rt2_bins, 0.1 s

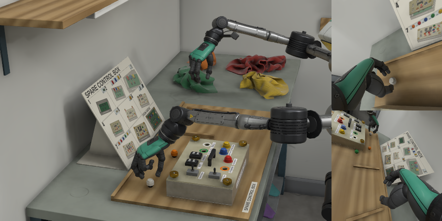R 662 -198 185, 0 -1 -100, 54 84 -1, 37, tips 15 21 124, 23 72 125, 6 73 125, -10 40 66, -21 39 60. L 685 366 60, -1 0 -100, -94 -34 1, 33, tips 15 -23 125, 24 -71 126, 7 -71 126, -10 -40 66, -21 -39 59. Base. Camera 162 1782 898, 29 -88 -38, -95 -31 -2

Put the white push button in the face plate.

0 128 128 128 128 128 128 157 128 128 128 128 128 128 128 128 128 128 128 128 128 128 128 128 128 125 128 128 128 167 128 128 128 128 128 128 128 128 128 128 128 128 128 128 128 128 128 128
